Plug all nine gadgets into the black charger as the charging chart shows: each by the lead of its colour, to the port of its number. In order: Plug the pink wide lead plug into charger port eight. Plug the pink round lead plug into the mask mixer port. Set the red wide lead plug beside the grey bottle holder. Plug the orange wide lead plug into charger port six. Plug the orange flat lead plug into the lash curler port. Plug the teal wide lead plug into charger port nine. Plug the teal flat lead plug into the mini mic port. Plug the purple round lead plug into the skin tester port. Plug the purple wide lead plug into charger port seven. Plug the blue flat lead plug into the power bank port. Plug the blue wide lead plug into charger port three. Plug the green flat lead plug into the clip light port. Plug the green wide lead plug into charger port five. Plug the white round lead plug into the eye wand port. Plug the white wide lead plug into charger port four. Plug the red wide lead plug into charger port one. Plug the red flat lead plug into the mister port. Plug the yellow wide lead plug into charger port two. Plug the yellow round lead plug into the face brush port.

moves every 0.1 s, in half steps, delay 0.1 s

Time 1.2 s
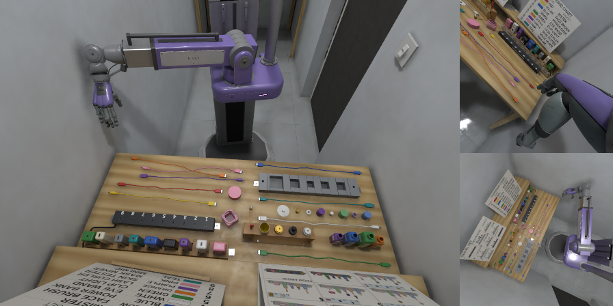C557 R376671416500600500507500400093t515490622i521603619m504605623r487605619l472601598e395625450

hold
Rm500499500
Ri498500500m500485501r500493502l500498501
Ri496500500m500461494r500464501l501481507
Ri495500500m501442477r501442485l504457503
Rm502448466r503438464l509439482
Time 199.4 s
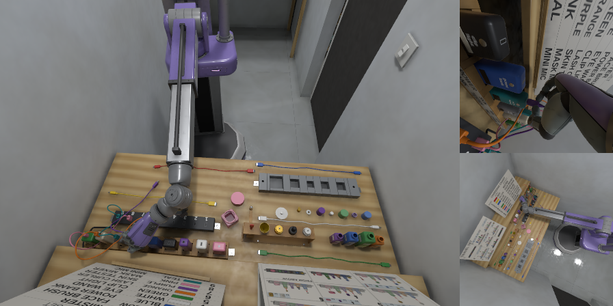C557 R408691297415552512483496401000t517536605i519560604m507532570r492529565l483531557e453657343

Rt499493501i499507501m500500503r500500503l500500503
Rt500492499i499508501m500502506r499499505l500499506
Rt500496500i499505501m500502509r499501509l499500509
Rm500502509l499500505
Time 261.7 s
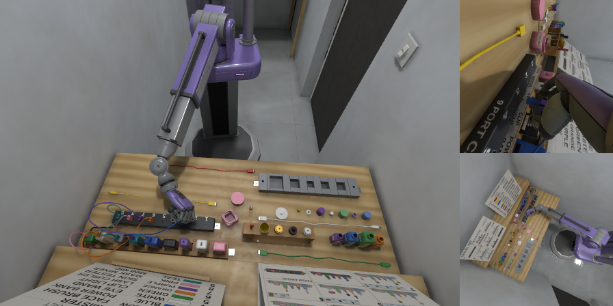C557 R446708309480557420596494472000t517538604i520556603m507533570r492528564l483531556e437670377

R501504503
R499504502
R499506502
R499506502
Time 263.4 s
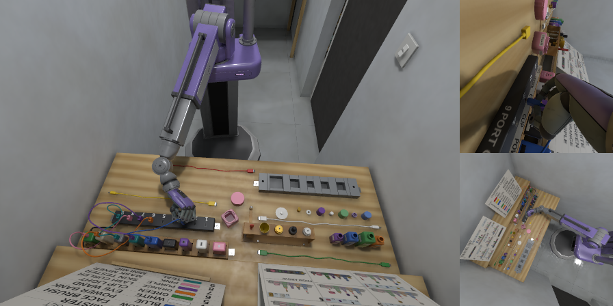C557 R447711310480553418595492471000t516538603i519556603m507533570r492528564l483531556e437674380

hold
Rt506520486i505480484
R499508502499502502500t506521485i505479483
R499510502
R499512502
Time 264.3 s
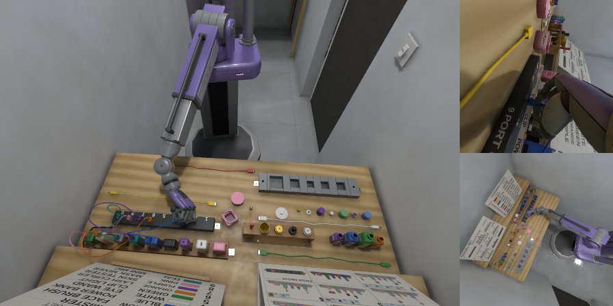C557 R447712311478553418595492469000t516538603i519556603m507533570r492528564l483531556e438675380

hold
hold
R500504500
R499498502
R499494502
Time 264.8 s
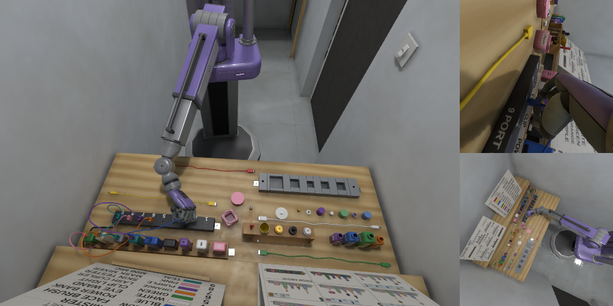C557 R447712311477553419594492468000t516538603i519556603m507533570r492528564l483531556e438675380

R499494502t504517489i504484487
Rt501506496i501494496r500500499
Rt499500500i500501500r500500501
Rt499499499r499500500
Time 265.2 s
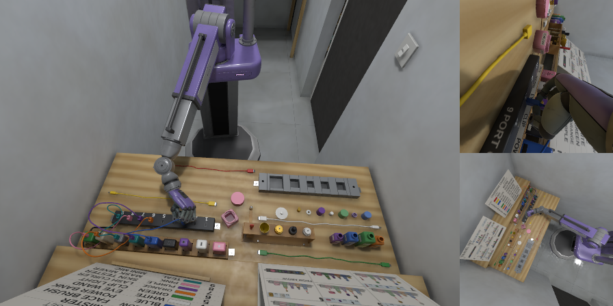C557 R447712311477553418595492468000t517537604i519557604m507533570r492528564l483531556e438674381

Rt499499500i500501500r500500499
Rt499499500r500500499
Rt499497500i499502500
Rt500493499i499507501m500500504r500500503l500500503
Rt500491500i498509501m500501506r500500505l500500505
Rt501495500i499506500m500502511r499502508l499501510
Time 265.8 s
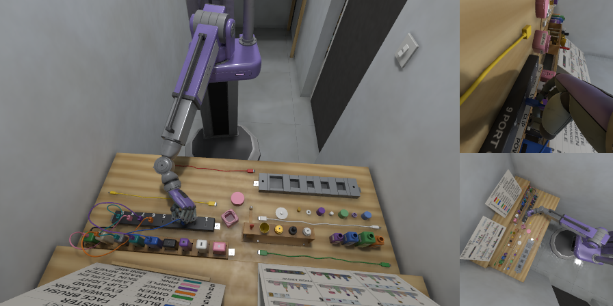C557 R447711311477553418594492468000t516533604i518561604m507533571r493528565l483531557e438674381

Rt502500500i500502500m500501506r499501506l500500506
Rm500500507l500500503
R501496503i500499500m500501506r500501503l500500505
R502488507m500502506r500501503l500501506
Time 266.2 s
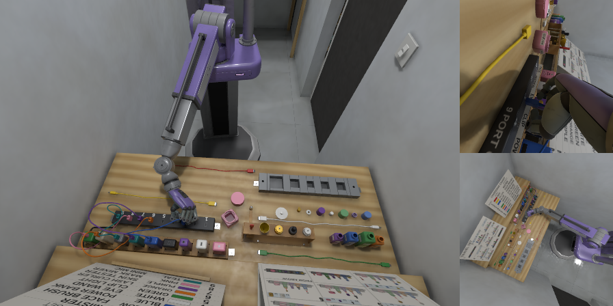C557 R447711311477553418594492468006t517529604i518567605m507534580r492529573l482531565e438674381

R503478516m500501503
R506464525m500501502r500501502l500501502
R508456528m500501501l500501501
R506468519l500501501
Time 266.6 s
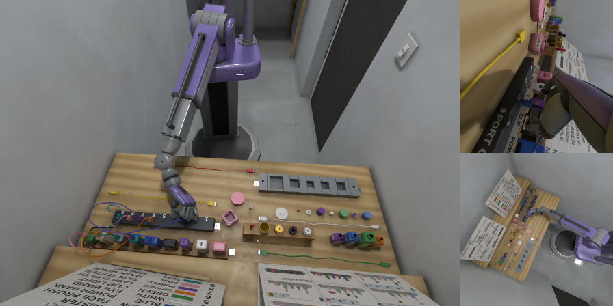C557 R447707314477553419594492468005t518530604i518566605m507535586r492531577l482532570e439670384

R502488507
hold
hold
R519484506
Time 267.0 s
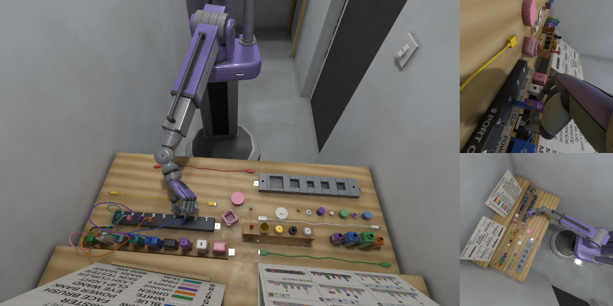C557 R448703316477553419594492468006t518530604i518566605m507536586r492531578l482532570e440667386

R544470508503504497500
R573460508509516486500
R594454502515528473500
R600458497520536465500
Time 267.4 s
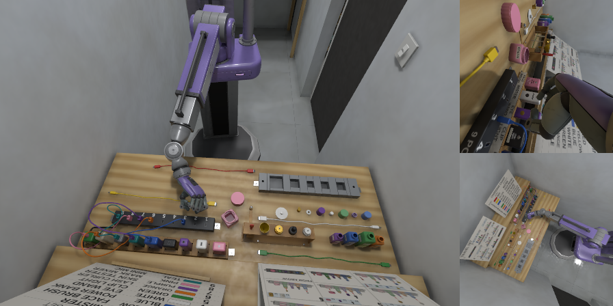C557 R460697317475559423591487460006t518530604i518566605m507536586r492531578l482532570e449662388

R590468494523538461500
R583474492523540461500
R579474490521540461500
R575478491522540459500
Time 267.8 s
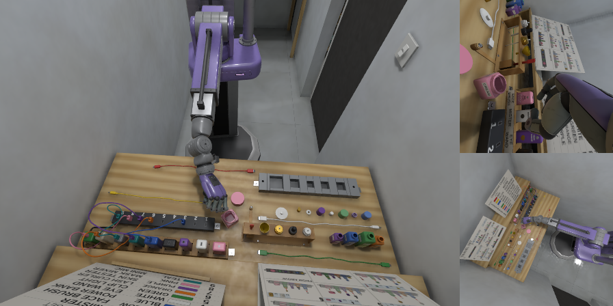C557 R479691316474578443570475433006t518530604i518566605m507536586r492531578l482532570e469652387

R571482490524540460500
R569482489523540461500
R569484489523540461500
R570484487523540461500
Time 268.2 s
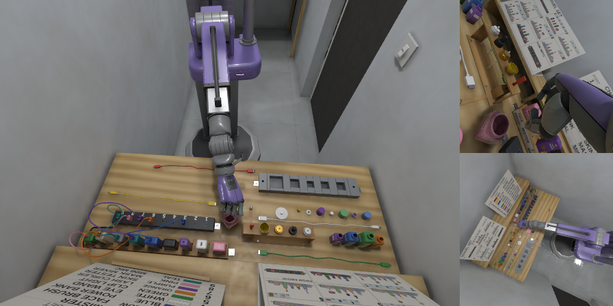C557 R495688315485592465539473412006t518530604i518566605m507536586r492531578l482532570e485645381

R571486488524542460500
R576486487522542459500
R583488485521540461500
R592488484523538463500
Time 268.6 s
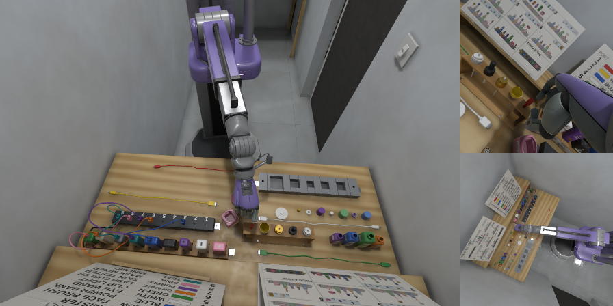C557 R512686313505598483503483401006t518530604i518566605m507536586r492531578l482532570e499639374

R599488482522536465500
R602488484514524477500
R602488485506510489500
R582490489
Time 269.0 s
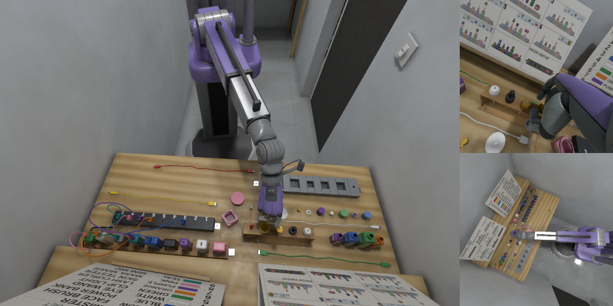C557 R535684309522597494479498402006t518530604i518566605m507536586r492531578l482532570e516635365

R553494492
R525496496
R506498500
hold
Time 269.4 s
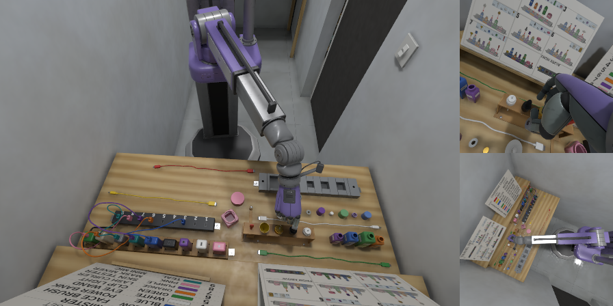C557 R545683307523597494479499402006t518530604i518566605m507536586r492531578l482532570e527634362

hold
B500501500
B502506500
B505517500
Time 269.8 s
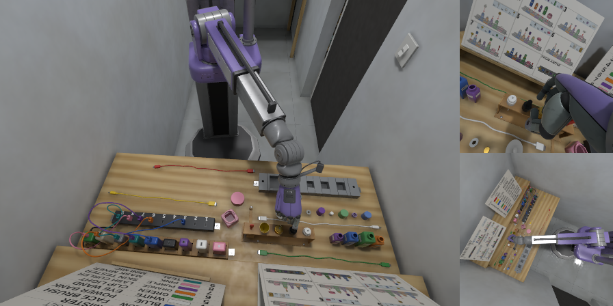C557 R545683308523597494479499402006t518530604i518566605m507536586r492531578l482532570e527634363

B508529500
B510539500
B512548500
B515555500
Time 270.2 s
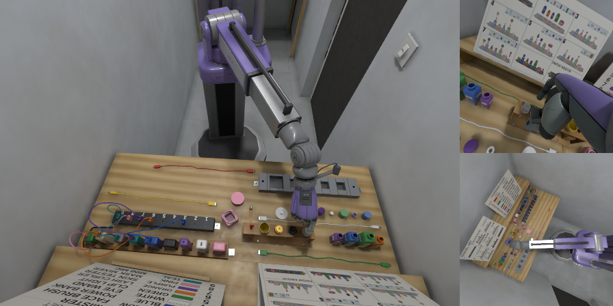C557 R560683305523597494479499402006t518530604i518566605m507536586r492531578l482532570e539634360

B516558500
B516561500
B516561500
B516558500
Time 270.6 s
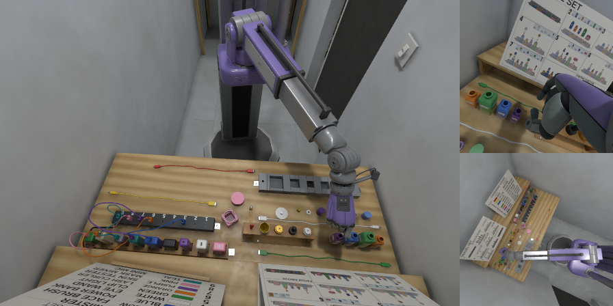C557 R586683300523597494479499402006t518530604i518566605m507536586r492531578l482532570e564634355

B514551500
B512544500
B509534500
B506524500
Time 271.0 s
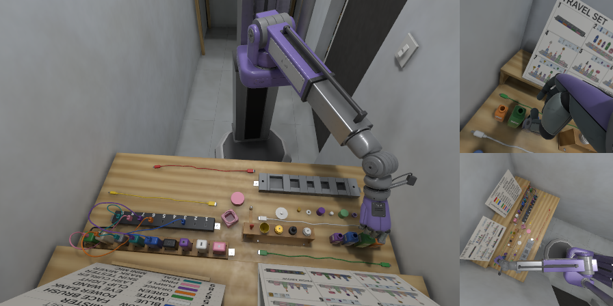C557 R608683296523597494479498402006t518530604i518566605m507536586r492531578l482532570e587634351

B503512500
hold
hold
hold
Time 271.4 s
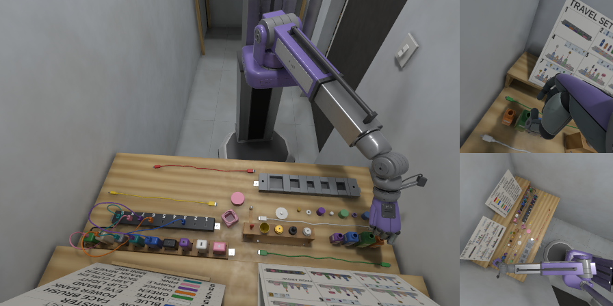C557 R612683295523597494479499402006t518530604i518566605m507536586r492531578l482532570e594634350

hold
R499498502i500500501
Rt500495505i499506507
Rt500484514i497519514
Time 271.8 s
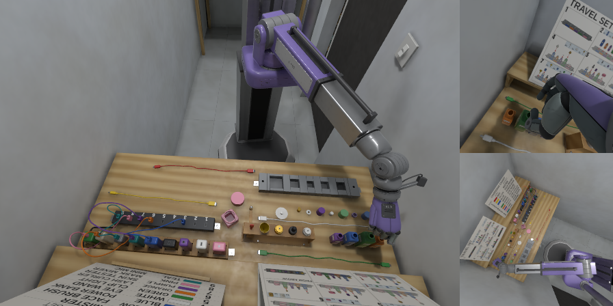C557 R613683295523597494479499402006t518530604i518566606m507536586r492531578l482532570e594634350

Rt501471517i498531513
Rt499471513i499527507
Rt497475505i500519500
hold
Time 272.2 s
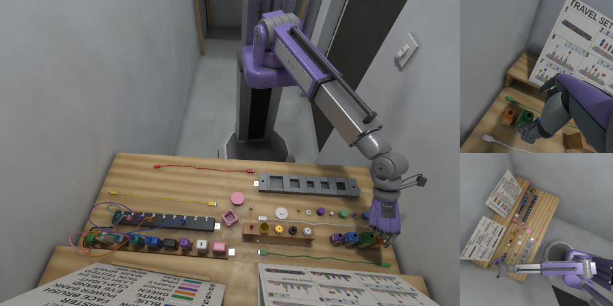C557 R612683295523597494479499402051t518500622i515597620m507536586r492531578l482532570e594634350

Ri500504499
Rt499497500
Rt499503500i500498501
Rt500507500i500495502
Rt500511500i500492502
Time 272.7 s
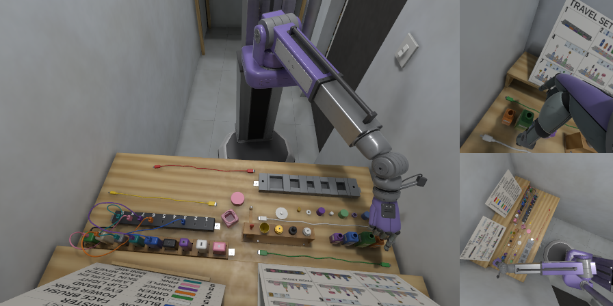C557 R612683295523597494479499402064t515490622i515603619m507536586r492531578l482532570e594634350

Rt500511500i500491503
Rt500511500i500490502
Rt500511500
Rt500510500i500492501
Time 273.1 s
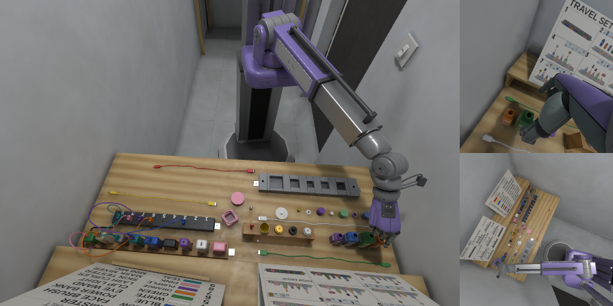C557 R612683295523597494479499402045t515504622i515593622m507536586r492531578l482532570e594634350

Rt500507500i500492501
Rt500505500i500490501
Rt500504500i500489501
Rt500504500i500489500
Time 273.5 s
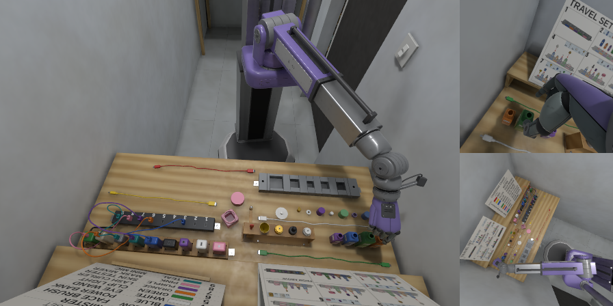C557 R612683295523597494479499402032t515513622i515584623m507536586r492531578l482532570e594634350

Rt500505500i500491500
Rt500506500
Rt500507500i500494500
Rt500507500i500495500
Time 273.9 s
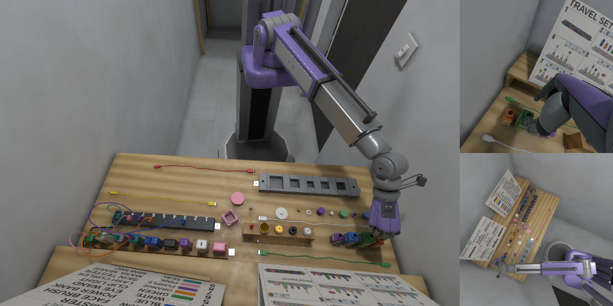C557 R612683295523597494479498402020t515518622i515572623m507536586r492531578l482532570e594634350

Rt500504500
Rt500505500
Rt500502499i500497499
Rt501508498i501491499m500499498r500500498l501500499
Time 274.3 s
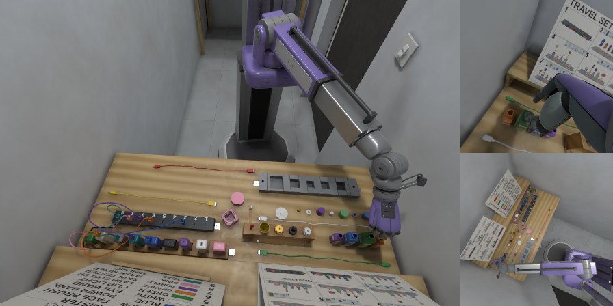C557 R612683295523597494479499402011t515525622i515566623m507536586r492531578l482532570e594634350

Rt500502500i500501500m499500500r499500500l500500501
Rt500506499i500498500r500500499l501500500
Rt499499501i499504501m500501501r500500501l500500501
R499498497i500502500
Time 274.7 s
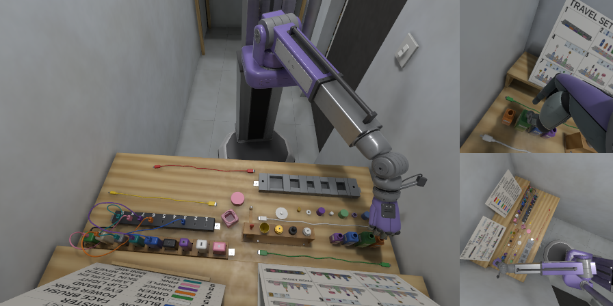C557 R612683295523597494479498402003t516530621i516562622m506536586r491531578l482532570e594634350

R506500489
R512506477
R523516463i500501500
R527526456
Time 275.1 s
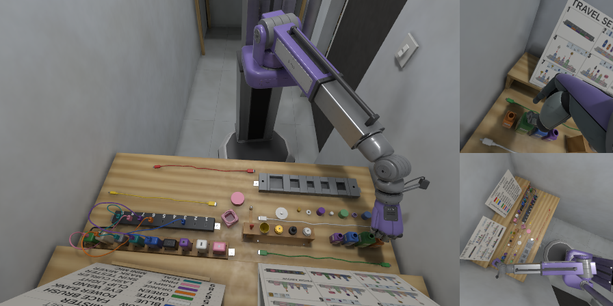C557 R614684292523597494479499402005t515530622i516565623m506537587r492531578l482532570e596635347

R527534456
R526538460
R522544465
R518550472
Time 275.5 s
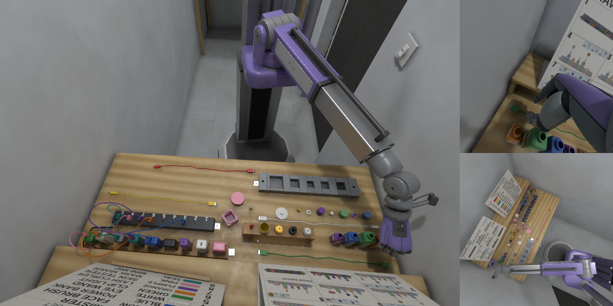C557 R621691283523597494479499402006t515530622i516565623m506537587r492531578l482532570e602641337

R514552477
R512556483
R508554490
R502548494
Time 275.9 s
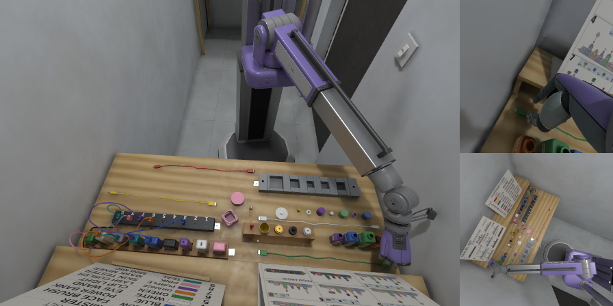C557 R624704277523597494479499402006t515530622i516565623m506537587r492531578l482532570e606652331

R501532498
R499520502
hold
R497498501
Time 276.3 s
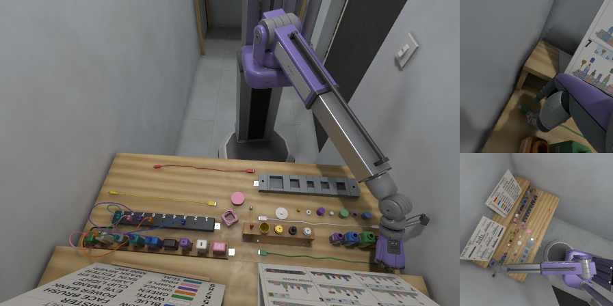C557 R625712276523597494479499402006t515530622i516565623m506537587r492531578l482532570e606659330

hold
hold
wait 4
R499510497499500497500
R499524496
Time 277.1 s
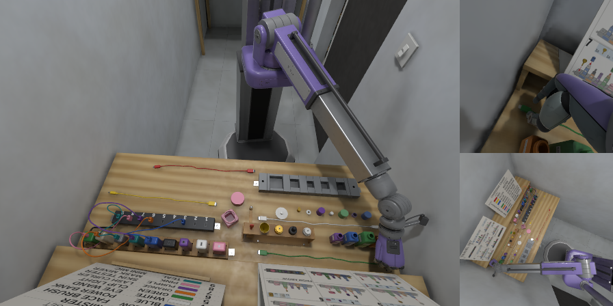C557 R625712276523597494479499402006t515530622i516565623m506537587r492531578l482532570e606659330

R499526496
R499524497
R499518497
R498510499
